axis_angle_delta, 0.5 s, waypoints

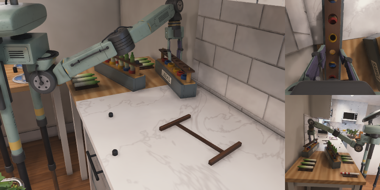R 817 215 144, 5 -17 -98, -97 -23 0, 39. Base. Camera 606 -991 512, 3 90 -44, 100 -3 1

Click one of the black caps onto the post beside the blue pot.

rotation: -0.13 -0.01 0.99 0.8; gripper: 5.5
base: -0.1 0.0 0.0
